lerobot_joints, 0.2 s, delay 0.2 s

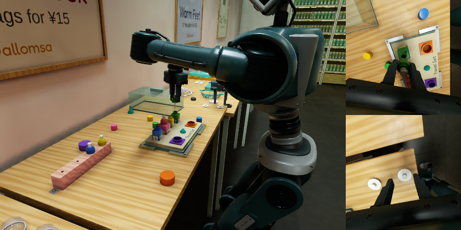R joints 85 92 -106 122 -101 73 -65, 311 -406 887, 0 0 -100, -99 -11 0, 46. L joints 97 7 -98 91 -83 83 151, 413 -45 987, 0 1 -100, -93 37 1, 27. Torso joints 417. Base. Camera -37 808 1283, 44 -82 -36, -88 -48 1
{"right_j1.pos": 85.4, "right_j2.pos": 92.1, "right_j3.pos": -105.5, "right_j4.pos": 122.2, "right_j5.pos": -100.8, "right_j6.pos": 73.1, "right_j7.pos": -64.6, "right_grip.pos": 41, "left_j1.pos": 97.3, "left_j2.pos": 7.1, "left_j3.pos": -97.8, "left_j4.pos": 91.0, "left_j5.pos": -82.6, "left_j6.pos": 83.4, "left_j7.pos": 151.1, "left_grip.pos": 25, "t1.pos": 416.6, "forward.pos": 0.0, "left.pos": 0.0, "turn_left.pos": 0.0}

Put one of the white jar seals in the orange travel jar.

{"right_j1.pos": 83.3, "right_j2.pos": 91.7, "right_j3.pos": -106.9, "right_j4.pos": 121.1, "right_j5.pos": -102.5, "right_j6.pos": 69.9, "right_j7.pos": -64.8, "right_grip.pos": 6, "left_j1.pos": 95.3, "left_j2.pos": 6.9, "left_j3.pos": -99.9, "left_j4.pos": 91.9, "left_j5.pos": -85.2, "left_j6.pos": 80.4, "left_j7.pos": 160.6, "left_grip.pos": 20, "t1.pos": 416.6, "forward.pos": 0.0, "left.pos": 0.0, "turn_left.pos": 0.0}
